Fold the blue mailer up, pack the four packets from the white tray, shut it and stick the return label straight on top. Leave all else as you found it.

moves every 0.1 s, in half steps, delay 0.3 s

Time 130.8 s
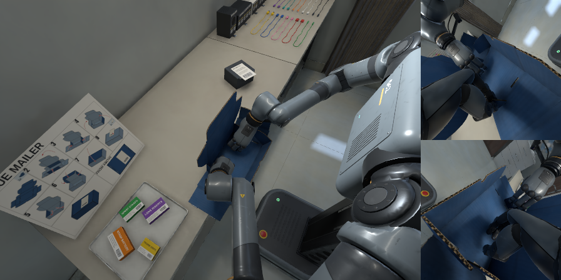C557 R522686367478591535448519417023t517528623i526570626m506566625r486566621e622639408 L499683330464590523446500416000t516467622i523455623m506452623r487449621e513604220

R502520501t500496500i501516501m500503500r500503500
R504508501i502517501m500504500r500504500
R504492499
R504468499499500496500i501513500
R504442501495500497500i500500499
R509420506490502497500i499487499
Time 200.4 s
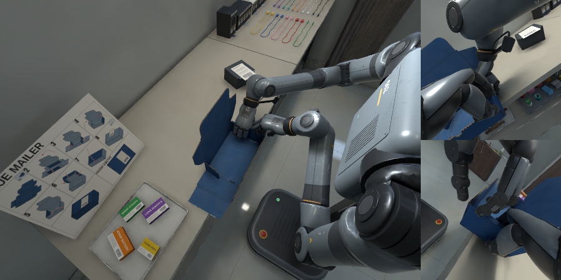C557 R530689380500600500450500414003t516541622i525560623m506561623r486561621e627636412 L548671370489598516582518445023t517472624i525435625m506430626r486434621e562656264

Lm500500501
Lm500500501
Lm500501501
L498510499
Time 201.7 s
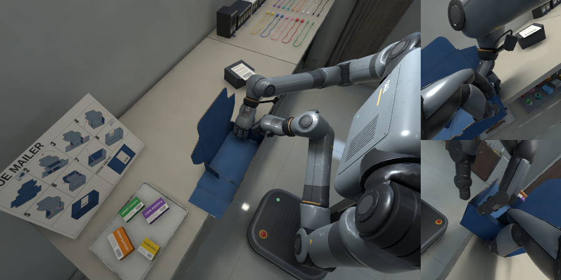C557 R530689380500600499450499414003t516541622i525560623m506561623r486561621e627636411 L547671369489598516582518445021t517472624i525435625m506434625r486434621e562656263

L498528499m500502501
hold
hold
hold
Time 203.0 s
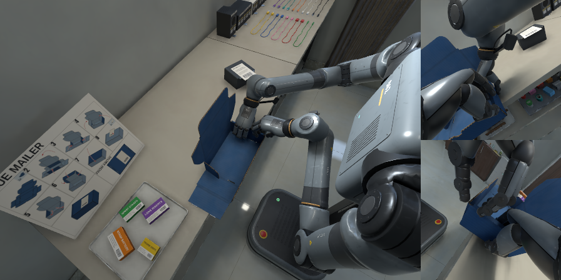C557 R529689380499600499450499414004t517539622i525560623m506560623r486561621e627636411 L547672370487598517581520446020t517472624i525435625m506435624r486434621e561656263

Ri500500501
Lm500498504
hold
R501520504t502513495i500497499m500498500r500498499 L498528499
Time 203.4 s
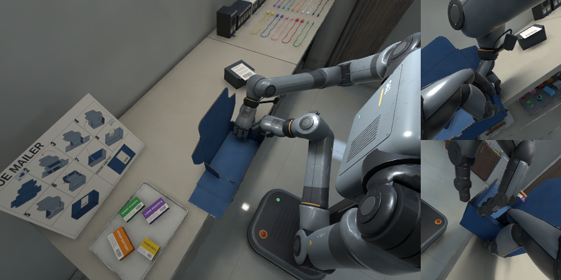C557 R529689380499600500450499414005t517539622i525560623m506560623r486561621e627636411 L547672370487598517581520446020t517472624i525435625m506436624r486434621e561656263

R501518504t502515495i500496499 L498522499m500497504
R501514504 L498518499
R501508504t502514495 L498514499
R497508505m500497499 L493512504
R487508509 L485514509m500497502
R480508513 L479514511m500496501
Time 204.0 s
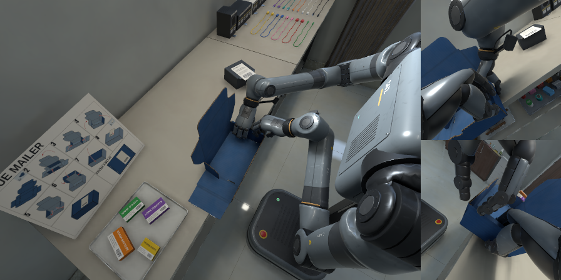C557 R530688380500600500450500414004t517540622i525560623m506561623r486561621e627636412 L547671369488598517582519445021t517472624i525435625m506435626r486434621e561656263

R475508516 L476514514
R473508516 L474514514m500495501
R475508516 L476512512m500494502
R482508512 L483516508m500494502
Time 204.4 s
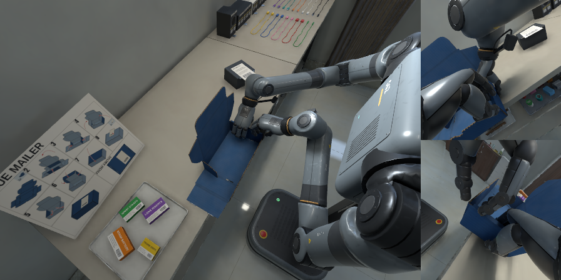C557 R528688381500600499450500413004t517540622i525561623m506561623r486561621e625636412 L545671371489598516582518445020t517472624i525435625m506437626r486434621e561656264

R490506508 L491522504m500494502
R495506505 L496526501
L498530501m500494503
L498534501m500493504
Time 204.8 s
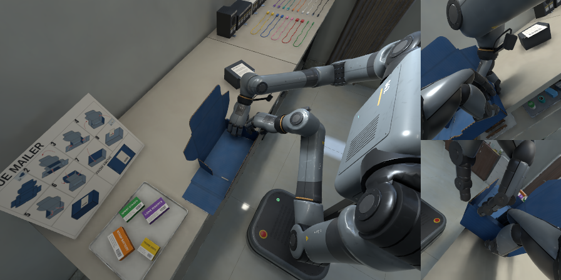C557 R524688383501600499450500413004t517540622i525561623m506561623r486561621e621635412 L541672373489598516582518445020t517472624i525435625m506436624r486434621e559656266

L498538499m500493505
L498538499
L498538499m500492506
Lm500492507
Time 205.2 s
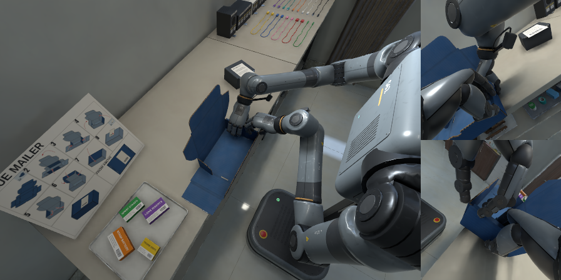C557 R524688384500600500450500413004t517540623i525561623m506561623r486561621e621635412 L540672373488598517582519446020t517472624i525435625m506436622r486434621e559656266

hold
Lm500491508
hold
Lm500490508
Lm500489508
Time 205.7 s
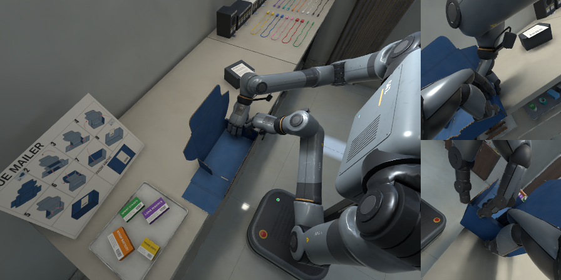C557 R524688384500600500450500413004t517540623i525561623m506561623r486561621e621635412 L540673373487598517582520446020t517472624i525435625m506436622r486434621e559656266

hold
hold
Lm500488507
Rt501514494i499493497m500495498
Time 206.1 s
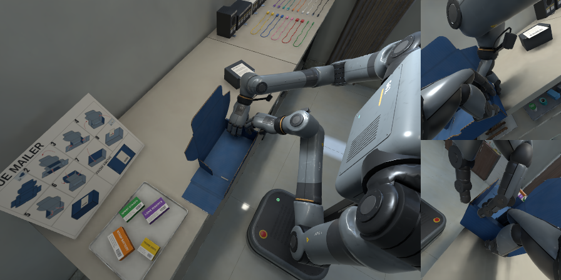C557 R524688384500600500450500413004t517540623i525561623m506561623r486561621e621635412 L540672373487598518581521446020t517472624i525435625m506437623r486434621e559656266

Rt502521490i499489496m500493497r500497499 L498532499m500487507
Rt502522490i499488496 L498522499
Rt503523490m500492497 L498510501
L495496503m500488506
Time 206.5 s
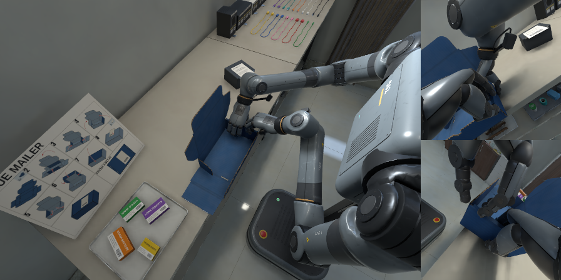C557 R524688384500600500450500414004t517540622i525561623m506561623r486561621e621635412 L540672373487598518581521446020t517472624i525435625m506436624r486434621e559656266

L488480497497504497500m500488504e487498503
L482464489499510498500m500491502e466496495
R507506498 L470468472499518498500m500507496e455492468
R514506493 L454484453496528499500m500511495e453488436
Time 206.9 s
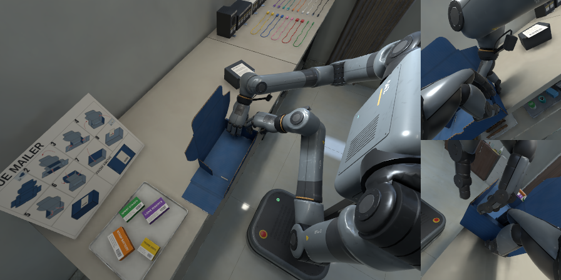C557 R523688384500600499450499414004t517540622i525560623m506561623r486561621e621636412 L540670373489598515581517444026t517472624i525435625m506425631r486434621e558656266

R517506490502502499500 L447494443496534499500m500511495e453480419
R518506488 L445496440496536499500m500505497e452474413
R520506489 L449496443498534499500e454466416
R519506490500502500500 L451496444498534501500
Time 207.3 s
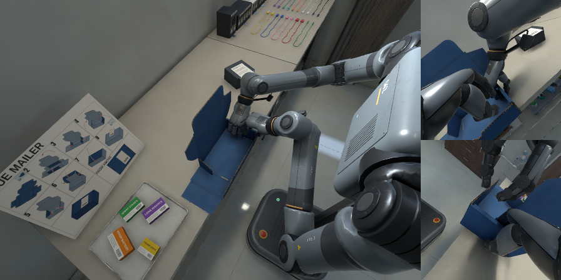C557 R525688383500600500449500414004t517540622i525560623m506561624r486561621e622636412 L533665365492599515571516432022t517472624i525435625m506432627r486434621e551655260

R514506493 L455498443496534501500
L459498444496534501500
L465500445498534501500
L469502444497534503500
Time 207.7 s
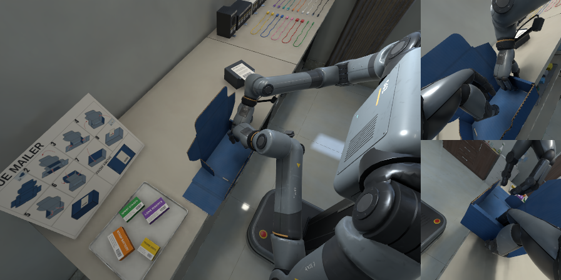C557 R528688381500600499448499415004t517540622i525560623m506560624r486561621e626636412 L520664351496599514548514413021t517472624i525435625m506435624r486434621e538644236

L471502443497534503500
L471502445498534501500
L471504445498534501500
L473504445497534503500
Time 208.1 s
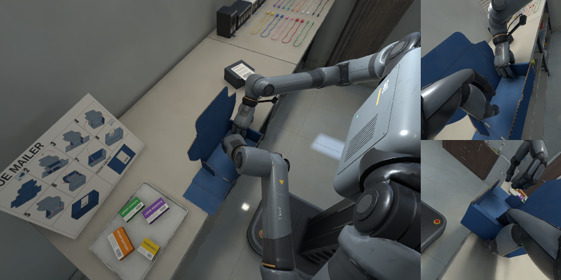C557 R528688381500600499448499415004t517540622i525560623m506560624r486561621e626636412 L514664340497599513526513404021t517472624i525435625m506435624r486434621e533633224

L473502445495534503500
Ri499487495 L473502445496532501500
L480500464498522499500
L491500485
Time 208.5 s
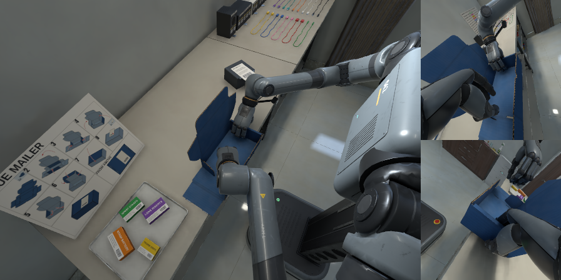C557 R528688381500600499448499415004t517540622i525560623m506560624r486561621e626636412 L508664328497599511500511401021t517472624i525435625m506435624r486434621e526613212

hold
Rr500498500 L500502500500500500500
hold
Rt502522490 L502502499t500502500i500498500m500498500r500498500
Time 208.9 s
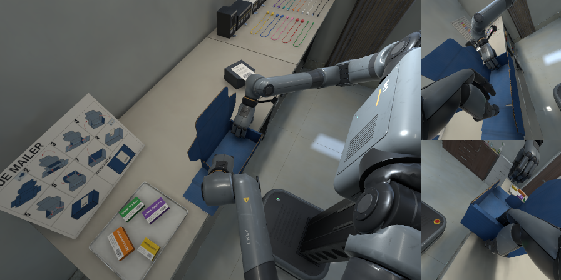C557 R528688381500600499448499415004t517540622i525560623m506560624r486560621e626636412 L505664321498599511487510401021t517472624i525435625m506435624r486434621e523598209

R505506497502496499500r500497499 L508504475498510501500t500507500i501493500m500492500r499493500
R507504498502494499500 L517506444497524503500t500513500i501487500m500487500r499488500
R507504496501492498500 L519508428499530504500t500516500i502484500m500484500r499487501
R507504496501492498500 L522508425499530502500t500515500i501486500m500486500r499486500
R507504496500492500500 L525510426498530501500
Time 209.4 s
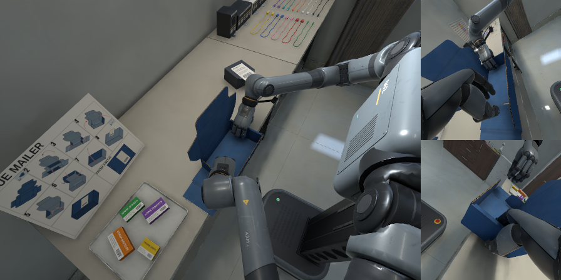C557 R528688381500600500449500414004t517540622i525560623m506560624r486560621e626636412 L506665317497599510481509402029t517476624i526430625m506430624r485430621e523596208

R507504498500494500500 L527512427497530503500
R507502498502496499500 L534514426501530504500
L539516430503528505500
L527510453501518502500
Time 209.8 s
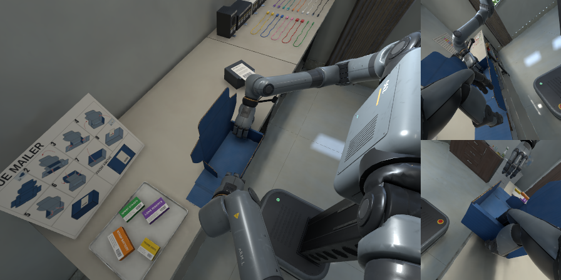C557 R529688380500600499454499411004t517540622i525560623m506560624r486560621e626635412 L512667299496599510457507410062t517492624i527414625m506414624r484414621e526569207

R502504501500498500500 L509502482
hold
L501500498
hold
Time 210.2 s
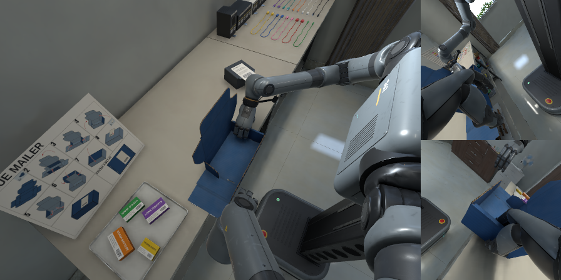C557 R530688380500600500454500411004t517540622i525560623m506560624r486560621e626635412 L517670289494599512445507416062t517493624i527414625m506414624r484414621e525556212

R500502500t502519492i499489496m500493497r500499500
R500500500t501508497i500495498m500497498
R500498500t500499500i500501500m500501500r500501500
Rt500499500i500501500m500501500
Rt500498500i500502500m500502500r500502500
Rt500498500i500502500m500502500r500503500
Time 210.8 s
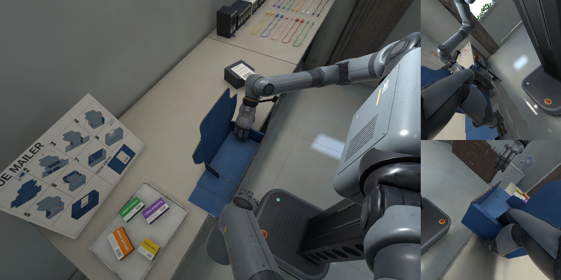C557 R530688380500600500455500411005t517539623i525561623m506561624r486560621e626635412 L517670289495599511445507417062t517493624i527414625m506414624r484414621e525556213

R501496498t500497500i500503500m500503500r500504500
R502482499500504500500i500503500
R504462499500510500500i500501500m500501500e515498500
R505444497500510500500t500495500r500501500
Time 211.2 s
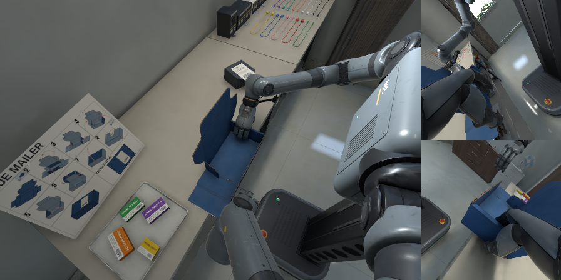C557 R530688380500600500455500411010t517536623i525564624m506563624r486562621e626635412 L517670289495599511445507417062t517493624i527414625m506414624r484414621e525556213

R503432497500506500500t500494501i500499501r500501500
R494434484502504499500m500501501
R484442465503502497500
R474464442505502497500t500498500
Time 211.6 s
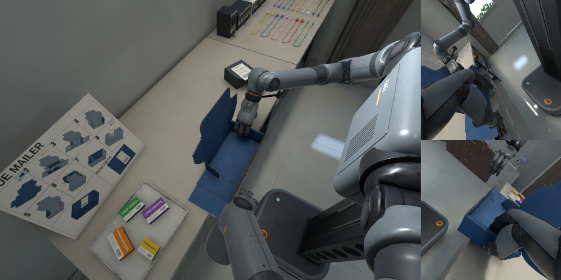C557 R531679380500600500450500413015t517533623i525565624m506564624r486565621e628634413 L517670289495599511445507417062t517493624i527414625m506414624r484414621e525556212

R467486421505504495500
R470516426505504495500i500501500
R477548446505502497500
R489570472
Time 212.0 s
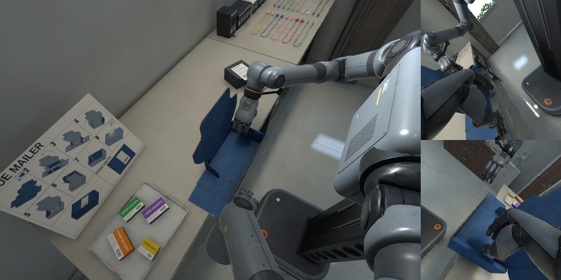C557 R527668370502600503448504415020t517529624i525565625m506565625r486565621e622633414 L517670289495599511445507417062t517493624i527414625m506414624r484414621e525556212

R498580491 L502502501
R502564501 L508520500498500506500
R502538501 L515544500499500510500
R501522498 L522554502501500511500e525586453
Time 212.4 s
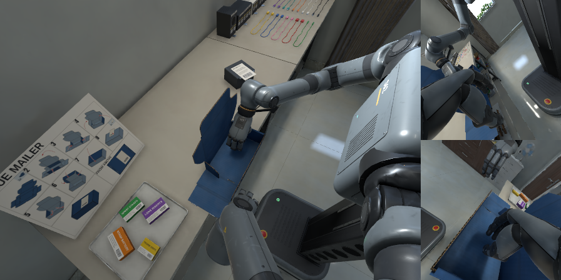C557 R523682360505600506447507416021t517528624i525566625m506566625r486565621e615639408 L517670289495599511445507417062t517493624i527414625m506414624r484414621e525556212

R501516498 L518550501501498511500e559612433
R500516500 L513546497501496513500e569606442
R501518502 L509540496498496514500e547574469
L506526502e517534490
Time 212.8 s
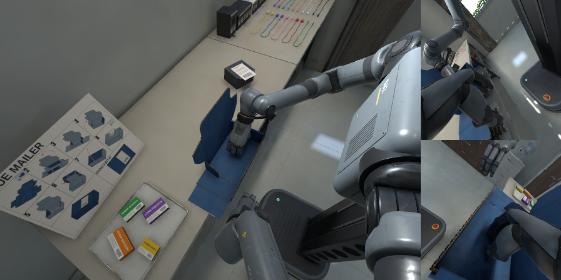C557 R523688360504600506447507416021t517528624i525565625m506565625r486565621e616640407 L520679289489599511445504417062t517493624i527414625m506414624r484414621e528567206

Rm500502501 Le502508499
R503516505i500503502m500503501
Ri500504502
Ri500505502m500504501
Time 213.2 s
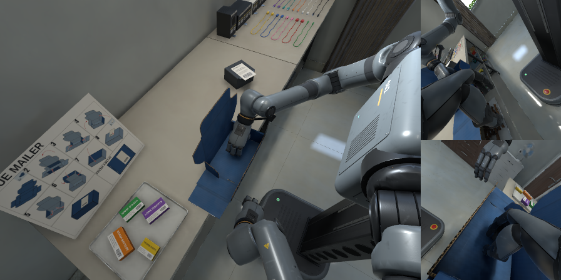C557 R522688360503600505447506415019t517528624i525563624m506563624r486565621e616640406 L522686289483598511447500415063t517493624i527414625m506414624r484414621e538584198

Rm500503501
Ri501506502m500503501
Ri501507502 L499498504
hold
Ri501508502m500503502
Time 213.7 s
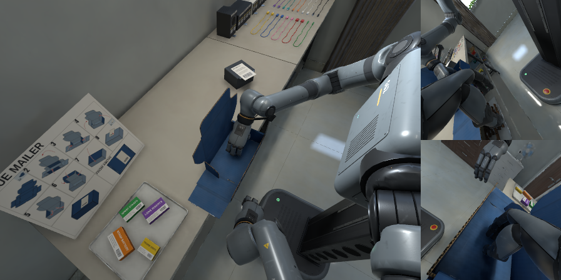C557 R522688360503600504447505416019t517528624i525563624m506565624r486565621e616640406 L522686289482598511446499416063t517493624i527414625m506414624r484414621e538584198

hold
Ri501508502
R503520505i501509502 L485502509
R503524505 L465506524
R503528505i501510502 L450506534
R503530505 L446506540
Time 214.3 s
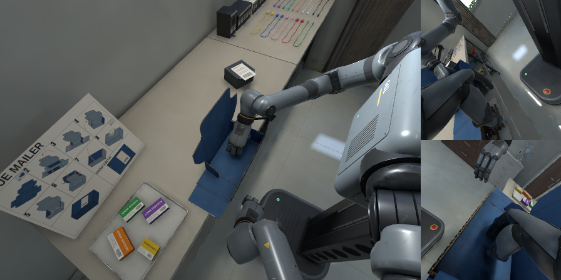C557 R522688360503600505447505415020t517528624i525563624m506566624r486565621e616640407 L522686289482598510446499416063t517493624i527414625m506414624r484414621e538585198

R503532505i501511502 L447504546498498493500
Ri501512502 L450498557496496482500
Ri501513503 L458494566493494478500
Ri501514503 L469494572492496477500
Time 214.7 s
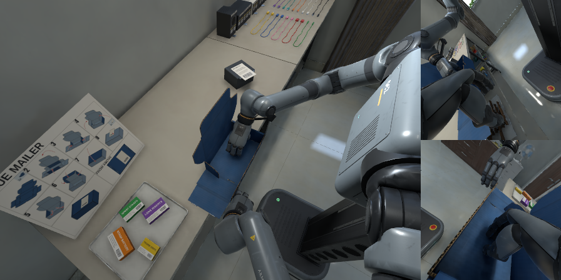C557 R522688359502600504447505415019t517528624i525562624m506564624r486565621e616640406 L512687296483598510446500416063t517493624i527414625m506414624r484414621e534599202

Rm500505503 L485494573494498482500r500499500
Ri501515503 L503496569497500489500
Ri501516503m500506503 L513498561497500495500
Ri501517503 L518496558
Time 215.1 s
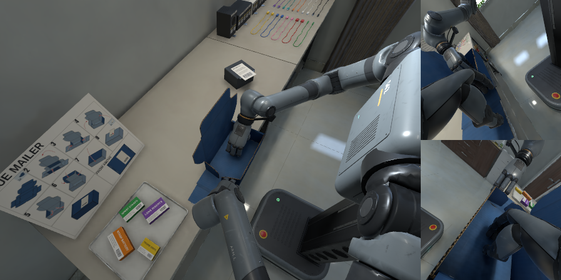C557 R522688359502600504447505415018t517528623i525562623m506564624r486565621e616640406 L505685310498600505449504414062t517493624i527414625m506414625r484414621e525614213

L515492547498500499500
Ri502518503 L503488528
Ri502518503m500506503 L486472513502498499500i500499500
Ri502518504 L470450505505496497500
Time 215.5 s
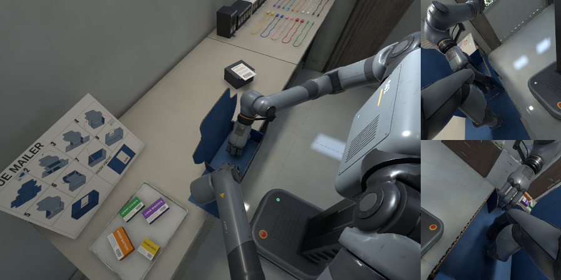C557 R522688359502600504447505415019t517528623i525562623m506564624r486565621e616640406 L508685322502600504449504414062t517493624i527415625m506414624r484413621e522620220

Ri502519504m500506504 L464442487509494496500i500498500
L471446461514490493500i500499500
Ri502520503 L482468435521486491500
L489502415526484488500i500501500
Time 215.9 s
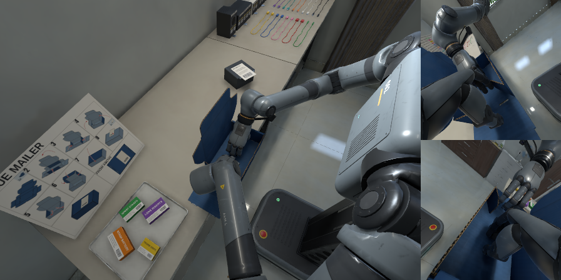C557 R522688360502600504447505415020t517528623i525563624m506565624r486565621e616640406 L507677326503600505451506413063t517493624i527414625m506414624r484413621e520619222

L492528405526484488500
Ri502521502 L490536402528482489500
L492536405528482489500
Ri502522502 L492536403525482490500
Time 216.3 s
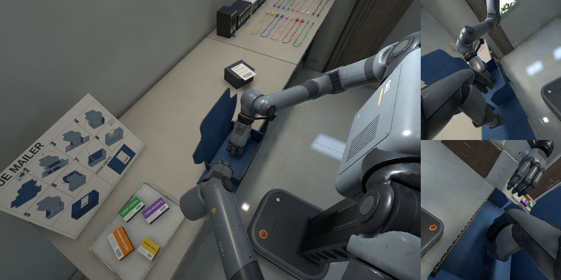C557 R522688360502600504447504415020t517528623i525563625m506566625r486565621e616640407 L503670313507598520460522411063t517493624i527413625m506414624r484413621e529609208

L492536403525482490500
Rm500505502 L494538403526482488500
Ri502521502 L494530426521486491500
L495518464
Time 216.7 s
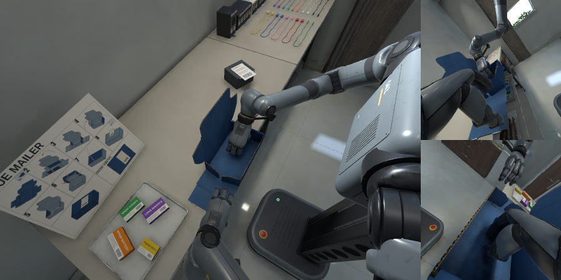C557 R522688360502600504447504415020t517528623i525564625m506566625r486565621e616640407 L503676293509591541474542413063t517493624i527414625m506414624r484413621e549611200

Ri502522502 L496508493501498498500
hold
hold
hold
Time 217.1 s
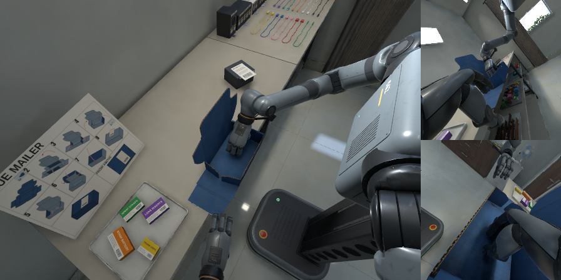C557 R522688360502600504447505415020t517528623i525565624m506566625r486565621e616640407 L502681278509583555484556419063t517493624i527414625m506414624r484413621e561616200

hold
L492506500
Ri502522503
L494504500
hold
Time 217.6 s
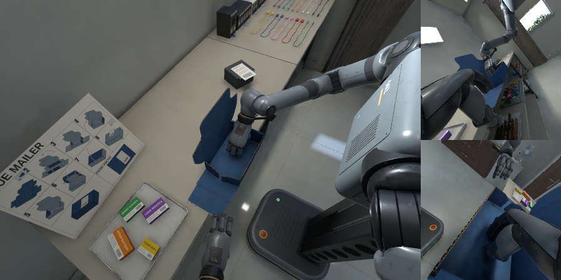C557 R522688360502600504447504415021t517528623i525565624m506566624r486565621e616640407 L502682278509583555485555418063t517493624i527414625m506414624r484413621e561616200

hold
Rm500504502 L490544497513498497500
R501534502505502495500 L487588495526496494500
Ri502522502m500503502 L488602499531496494500e483584564
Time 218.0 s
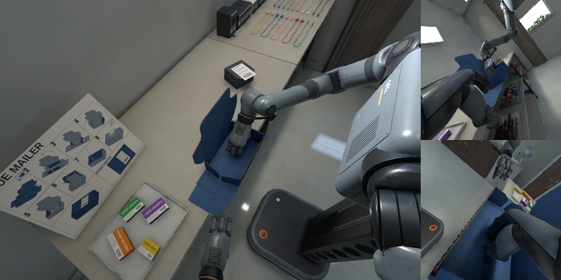C557 R523688360502600504447504415021t517528623i525565625m506566625r486565621e616640407 L502682278509583555485555418063t517493624i527414625m506414624r484413621e561617200

L494590509526496494500e476568562
Rm500503502 L507556529513498497500
L518516544502504499500
L510474532498514499500
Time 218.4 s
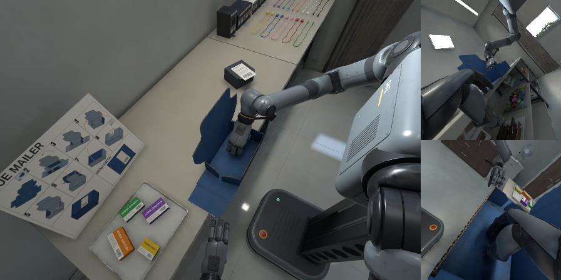C557 R523688360502600504447505415021t517528623i525565625m506566625r486565621e616640407 L501698278510571569489570430063t517493624i527414625m506414624r484413621e559630209

Ri502523501 L499452518498524499500
R503534505i502524501m500504501 L495456517496534499500
Ri502525502 L492472516492538498500r499492501
Ri502524502 L488482513490540499500r499491501e432488513
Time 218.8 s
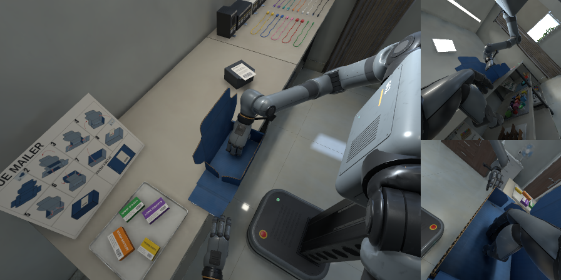C557 R522688360503600505447505415019t517528623i525563625m506565625r486565621e616640407 L502697283516568572484574434063t517493624i527414625m506414624r484420620e556634213

Rm500504502 L486488515490538499500r499490501e433490520
L484492521490534497500
L480496528491530496500r500495500
L475498539495522497500
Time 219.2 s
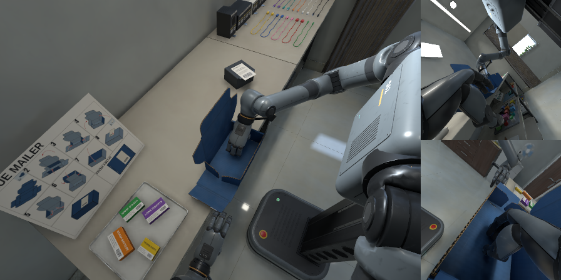C557 R522688360502600505447505416021t517528624i525566624m506566624r486565621e616640407 L501691284534570563467572438063t517493624i527414625m506414624r484413621e544632215

Ri502522503 L475500539499512498500r500501500
R504532501m500502502 L484502523501504498500r500504500
Lr500505500
R502534501i502521502
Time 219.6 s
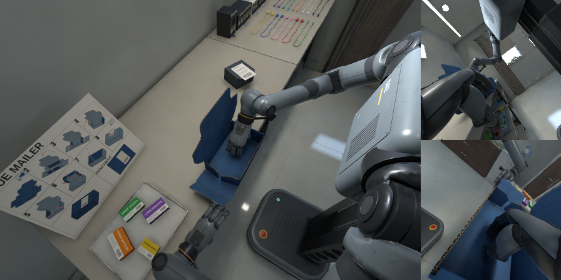C557 R522688360502600504447505416022t517528624i525567624m506567624r486565621e616640406 L498690290544570556459571443062t517493624i527414625m506414625r483409621e535633222

Rm500501501
R496502501500500500500 Lm500499500 B500500500
hold
Ri501510500m500499500
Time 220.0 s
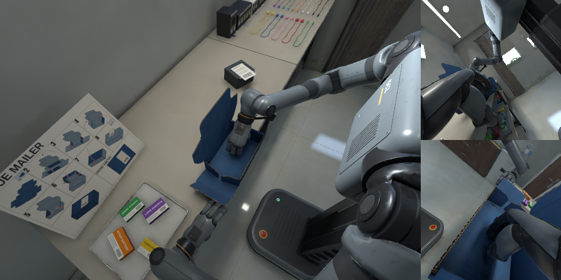C557 R522688360502600504447505416022t517528623i525566625m506566625r486565621e616640406 L497690291545570556459572443062t517493624i527414625m506414625r484414621e533634224

Ri500499500m500498499
Ri500495500 Lm500499500
R500500500500500500500i499491500m500499499
Ri499488499
